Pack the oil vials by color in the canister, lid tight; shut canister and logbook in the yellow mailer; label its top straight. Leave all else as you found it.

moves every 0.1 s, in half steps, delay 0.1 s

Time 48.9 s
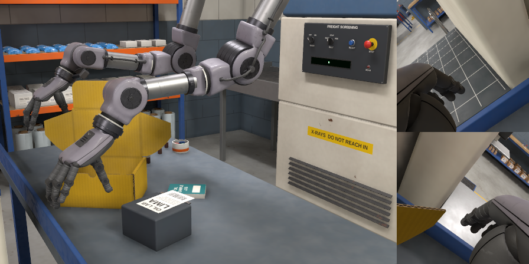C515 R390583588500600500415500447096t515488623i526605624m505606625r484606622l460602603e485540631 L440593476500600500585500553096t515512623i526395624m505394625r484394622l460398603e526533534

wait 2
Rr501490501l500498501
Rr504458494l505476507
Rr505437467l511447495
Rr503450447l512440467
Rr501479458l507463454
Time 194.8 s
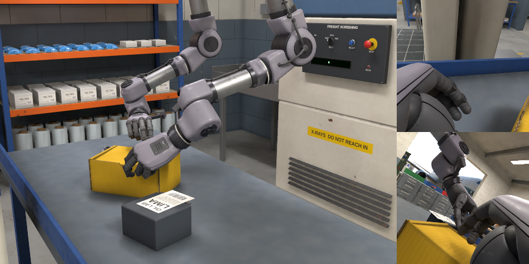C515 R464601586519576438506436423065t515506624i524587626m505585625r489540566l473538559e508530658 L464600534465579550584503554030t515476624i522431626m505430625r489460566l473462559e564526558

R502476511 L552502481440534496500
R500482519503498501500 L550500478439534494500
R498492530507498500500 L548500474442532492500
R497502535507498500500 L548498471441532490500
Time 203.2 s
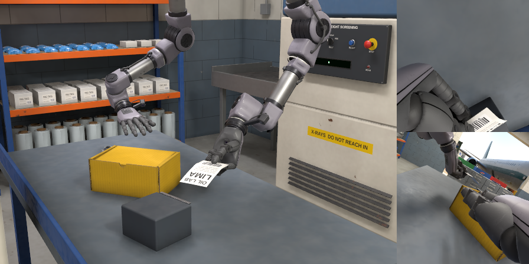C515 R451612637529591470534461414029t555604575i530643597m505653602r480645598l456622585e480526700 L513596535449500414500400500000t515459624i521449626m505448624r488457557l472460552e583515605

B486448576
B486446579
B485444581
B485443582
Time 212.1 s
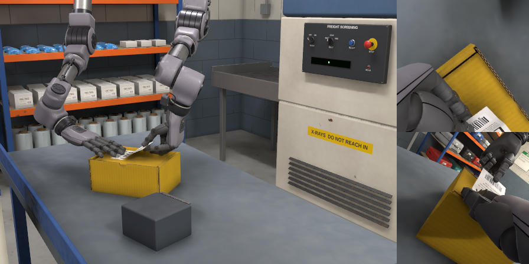C515 R423615586525596489589473463034t555604575i531647591m505658596r480648594l456622585e399528661 L464595567416546530457411515000t515459624i521449626m505448624r488457556l472459551e496514631

Ri499495506r501496505 Lt502490496i499508497m500503498
R501512502i499494507m500494507 Lt500496499i500503499m500501499
R501514502m500494507r501495505 L500498500t500501500i500499500m500499500
Ri499493508m500493508r501496505
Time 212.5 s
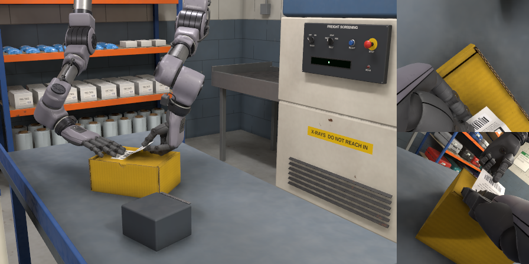C515 R423615586526596489588472463033t555604575i531647592m505658597r480647595l456622585e399528661 L464595567416546530457411515000t515460624i521449626m505448624r488457556l472459551e496514631

R500516504m500492509r501495506 L500500500t500501500i500499500m500499500
Ri499493508m500491510r501494506 Li500499500m500499500
R499518506m500491510 Lt500503500i500496500m500497500
Ri499493509m500491510r501494506 Lt500506499i501491499m500493500r500501503l500501502
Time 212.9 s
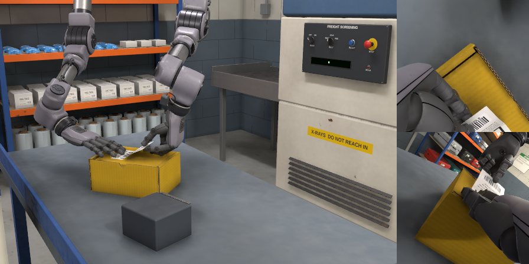C515 R424615586527596488588471463032t555604575i531646593m505657598r480646596l456622585e399527661 L464595567416546530457411515000t515461625i521447626m505446624r488457556l472459551e496514631

Rm500490510 Lt500509500i502483500m500490501r500502506l500501504
Ri499492510m500490511 L502500499t500508500i502485499m500490501r500503507l500501504
Ri499490511r501494507 Li501489498m500492500r500502506l500501505
Rm500488513 L503500501i500500499m500494500r500501504
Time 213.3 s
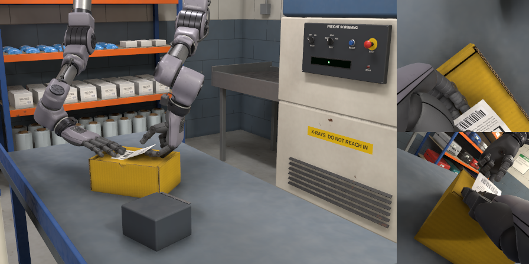C515 R424615586527595488588470463032t555604575i531646594m505656598r480645596l456622585e398527660 L464595567416546530457411515020t515469624i522432625m505436625r489459561l472460554e495514631

Ri499490511m500490511 Li500504501r500500503l500501503
Ri499490511m500489512r501494507 Li499505501l500501502
R497520507i499489511m500489512 Lm500496500l500501502
Rm500488512 L507502500i500502500
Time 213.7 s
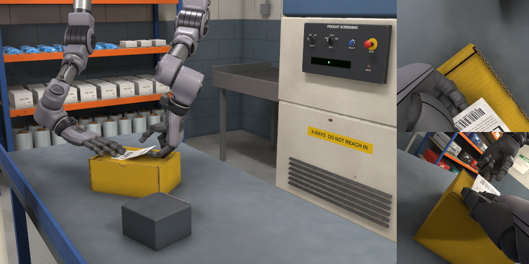C515 R424615586527595487588470464031t555604575i531645595m505655599r480645597l456622585e398527660 L464594566416546530457411514023t515471624i522433625m505433625r489460566l473462558e495514631

Rm500487513 L509502499
Ri499489511m500487513 L515502497
L519502497i500501500
Rm500487513r501495505 L526500495i500502500m500495501
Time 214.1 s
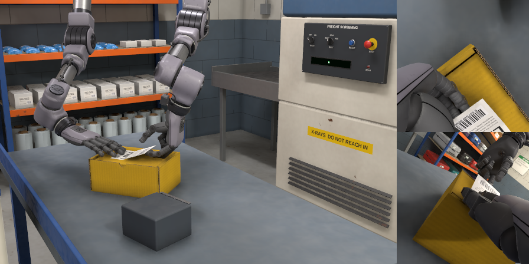C515 R424615586528595487588469464031t555604575i530644596m505655600r480644598l456622585e398527660 L464594566416546530457411514023t515471624i522434626m505434625r489460566l473462560e496514630

Ri499489511r501496505 L532500491
Ri499488512m500486514 L537500491
L537500491i500502499
Rr501493507 Lm500495501
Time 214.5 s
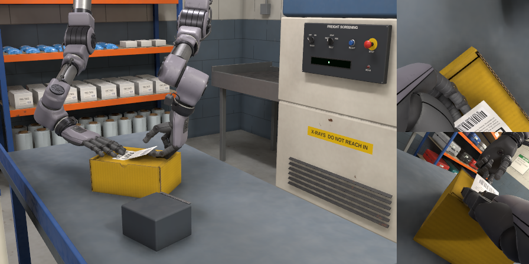C515 R424615585527595487588470463031t555604575i530644596m505655600r480645598l456622585e399527660 L467594565416545531457411514023t515471624i522434626m505433625r489460566l473462560e498513629

Rm500485515 Li500502498
Ri498487513 Li500502498
Rm500484515r500496503
R491518515m500484515 Lm500493501
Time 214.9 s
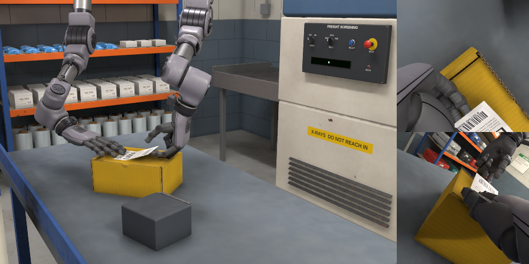C515 R424615585527595487588470463031t555604575i530644596m505655600r480644599l456622585e399527660 L468594565416545531458410514022t515471624i522434625m505434625r489460566l473462560e498513628

R491498515i498487513 L521500496
R494478513m500484515r501496504 Li500503499
R509478503i499489509r500500501
R522486493i499492506m500489510r500503498 Li500500501
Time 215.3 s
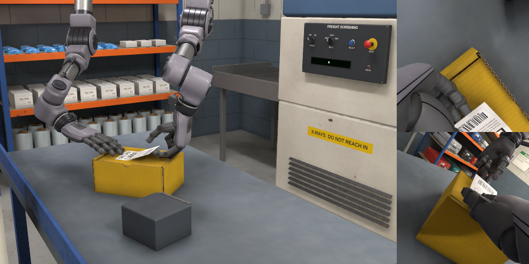C515 R423612586525596489588473462023t555604575i529637604m505647608r480640601l456622585e400529664 L470594564416545530457411514022t515471624i522436624m505433626r489460566l473462560e499513628

R517502494m500495504r500504496 Li500498501
R509514499i500499501m500499500
R502524503i501509493m500502498
R502532503i501509492r500501499 Lm500497500
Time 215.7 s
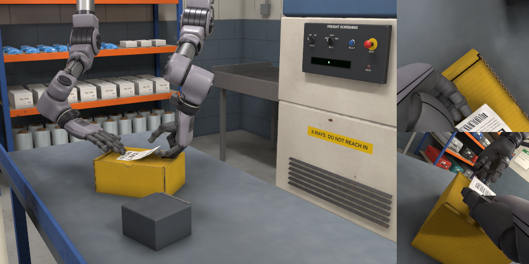C515 R426610585524596489589474462018t555604575i529631608m505643612r480644598l456622585e402528664 L471594564417546530456411515024t515471624i522435625m505431626r489460566l473462560e499513628

R505534504m500499501 Lm500498500
R505532504i500503497m500497503
R505526504i500501499m500496505 Lm500498500
Lm500499500
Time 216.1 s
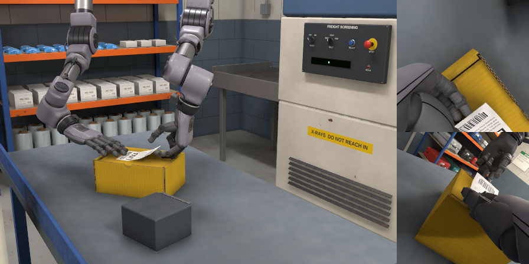C515 R426614584526596488588472462030t555604575i530643597m505654601r480645597l456622585e401527660 L471594564417546530456411515024t515471624i522435625m505431626r489460566l473462560e499513628

Ri500498502
Ri500497503m500493508 Lm500499500
Ri499496505m500492509
Ri499496504r500498502 Lm500499500
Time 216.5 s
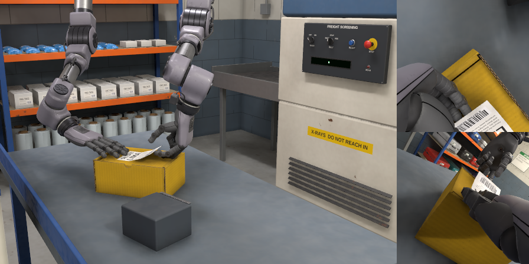C515 R426615584526596488588471462032t555604575i531645594m505656598r480646596l456622585e400527659 L471594564417546530456411515023t515471624i522435625m505432625r489460566l473462560e499513628

Ri499496505 L503504505
Rm500491510 L507504503m500499500
Rm500490511r500498503 L508504502m500499500
Ri499495506m500489511 L514504500
L521502499
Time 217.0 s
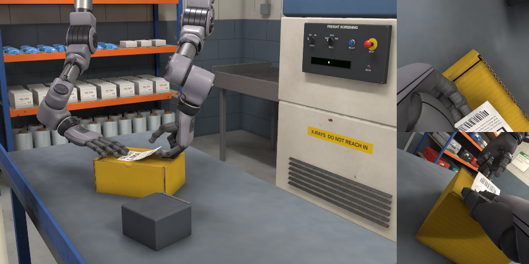C515 R426615584526596488588471462032t555604575i531645594m505656599r480645597l456622585e401527659 L471594563416546530456411515022t515471624i522435625m505434625r489460566l473462560e500512628

Ri499494507m500488512r500498502 L522502498
Rm500488512r500499501 L519502497
Rm500488512r500499501 L513502499
Ri499494507r500498502
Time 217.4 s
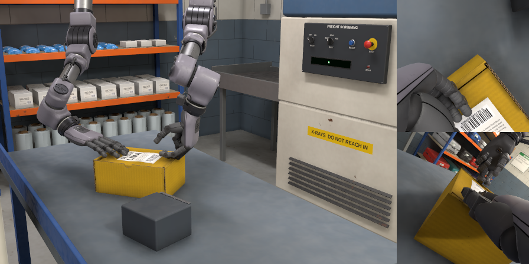C515 R426615584526596488588471462031t555604575i530644596m505655600r480645597l456622585e401527659 L475594562416546530457411515022t515471624i522435625m505433625r489460566l473462560e502511626

Rm500488513
Rm500487513
R500512507m500487513 L506500501m500497501
R500494507 L519490497
R506476506m500487513r500499501 L535480492
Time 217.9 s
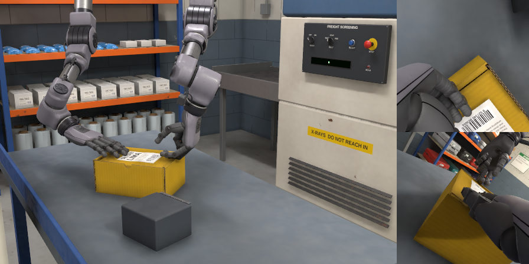C515 R426614584527596488588471463030t555604575i530643597m505654601r480644598l456622585e401527659 L476594562416546530457411515022t515471624i522435625m505433625r489460566l473462560e502511625

R528474492505498508500i499496504m500489510r500501499 L540474489m500501500
R551484477503496505500i500502498m500491507 L539472487498500501500m500503500
R558498472i501504495m500495504 L540472484m500503500
R547514481i501504495r500501499 L537476488m500502500
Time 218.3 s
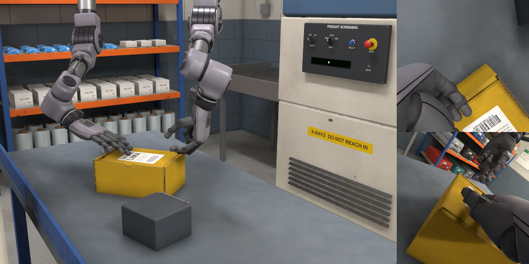C515 R432610582524597490589474463022t555604575i530639602m505642612r480644598l456622585e406527660 L484589560416546530457411515023t515471624i522435625m505432626r489460566l473462560e507512626

R525534494m500499501 L523486495
R509546499m500499501
R500538504m500498502
R502520506m500496505
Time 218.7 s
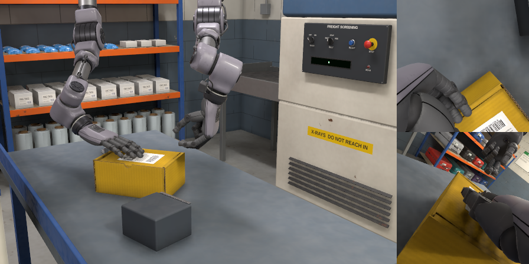C515 R438614579525596489589472464029t555604575i530643597m505653602r480645597l456622585e408523652 L489585558416546530457411515022t515471624i522435625m505434626r489460566l473462560e510512625

R503498505i500499502
R506478506m500493508r500499501
R521472499i500498502
R532478491i500499501m500496504
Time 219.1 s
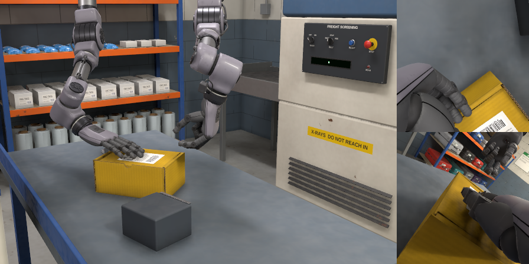C515 R439612579525596490589473464029t555604575i530644596m505651604r480645597l456622585e408525654 L489585558416546530457411515022t515471624i522435625m505434626r489460566l473462560e510512625

R540492484m500503497
R538512485m500505495
R527532490
R508540495
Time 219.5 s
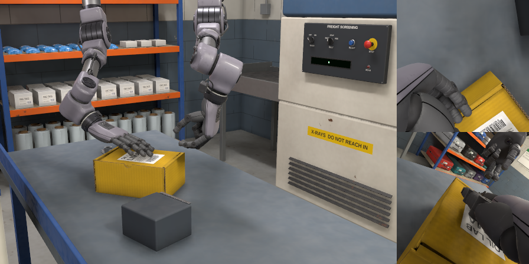C515 R447611577523597491590475463028t555604575i530643597m505651604r480645598l456622585e414523651 L489585558416546530457411515022t515471624i522435625m505434626r489460566l473462560e510512625

R497528499m500499500
R496514505m500496504
R498494504m500495506r500497504
R496474505m500494507 L500500500
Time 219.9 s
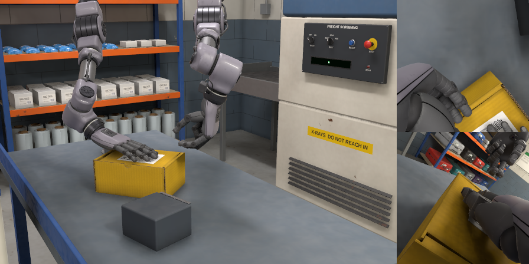C515 R448615575525596489589473464033t555604575i531647592m505657596r480647595l456622585e412518643 L489585558416546530457411515022t515471624i522435625m505434626r489460566l473462560e510512625

R485466510i499496505m500497504
R472462511i500499502m500499502
R455462515i500500499m500501500r500500499
R441460519501500502500
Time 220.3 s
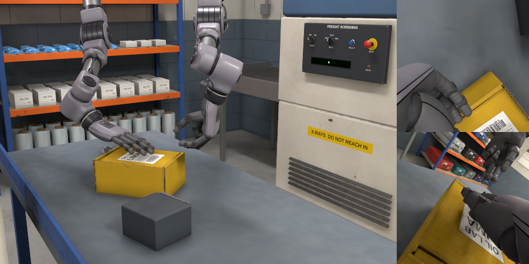C515 R445608577523597491590475464029t555604575i530642598m505653602r480644598l456622585e414524655 L489585558416546530457411515022t515471624i522435625m505434626r489460566l473462560e510512625

R432460524i500502497m500500499r500501499
R428462525i500502497m500502498
R426462526
R430464524m500502498
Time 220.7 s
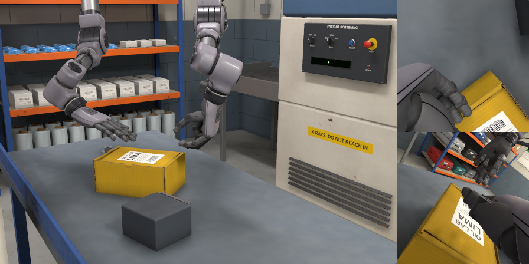C515 R431600582522597491590476463028t555604575i530642599m505652604r480645597l456622585e407529666 L489585558416546530457411515022t515471624i522435625m505434626r489460566l473462560e510512625

R456478516m500502497
hold
R502500499m500500499
Rm500499501
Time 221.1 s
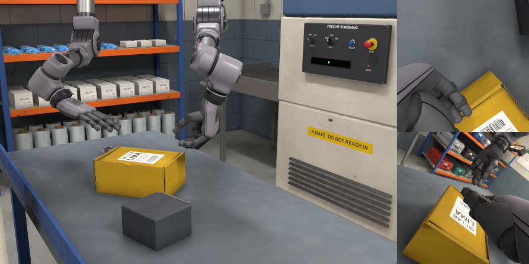C515 R421595585522597491590476463029t555604575i530641600m505655601r480645597l456622585e401530671 L489585558416546530457411515022t515471624i522435625m505434626r489460566l473462560e510512625

R498498501 L502498499t500502500i500498500m500499500
R498482501m500499501 L518480495t500506500i500495500m500495500
R500464500 L536462489t500509500i501492500m500492500
R502454499 L545454485t500510500i501490500m500490500
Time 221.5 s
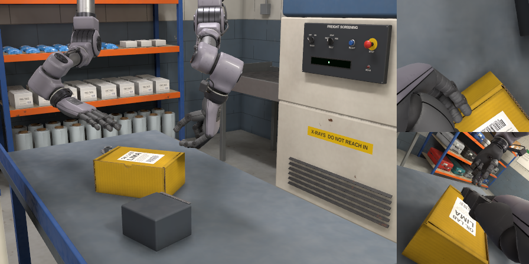C515 R421593585522597491590476463028t555604575i530641600m505654602r480645597l456622585e401530671 L490584558416546530457411515026t515474624i522433625m505433626r489460566l473462560e511512625

R502456499 L542458487t500511500i501489500m500489500
R500474500 L526474493t500511500i501489500m500489500
L508492497
R498500501
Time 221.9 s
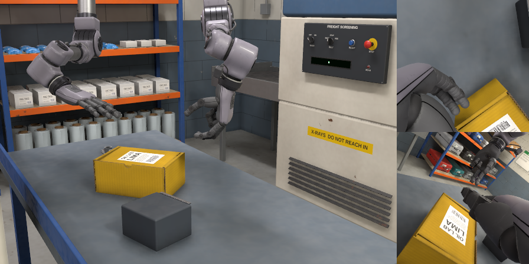C515 R422585585522597491590476463028t555604575i530641600m505653602r480645597l456622585e401531673 L498575555416546530457411515052t514487625i524419625m505419626r489460566l473462560e516511625

hold
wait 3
L502500499
hold
hold
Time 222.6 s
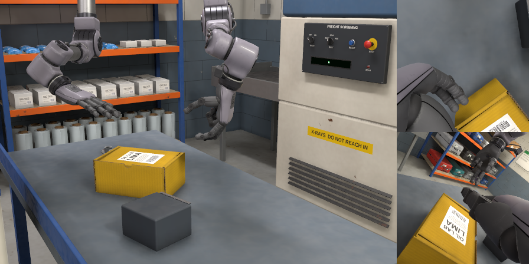C515 R421585585522597491590476463028t555604575i530641600m505653602r480645597l456622585e401531673 L498575555416546530457411515060t514491624i524416625m505416626r489460566l473462560e516511624

hold
hold
hold
hold
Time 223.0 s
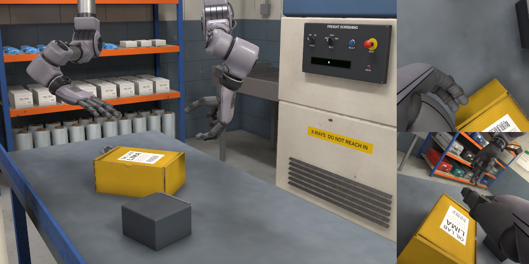C515 R421585585522597491590476463028t555604575i530641600m505653602r480645597l456622585e401531673 L499575555416546530457411515060t514491624i524416625m505416626r489460566l473462560e516511624

hold
hold
hold
hold
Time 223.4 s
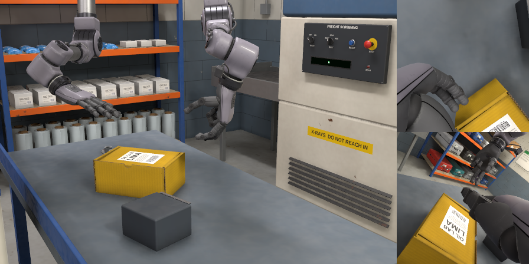C515 R421585585522597491590476463028t555604575i530641600m505653602r480645597l456622585e401531673 L499575555416546530457411515060t514491624i524416625m505416626r489460566l473462560e516511624

done
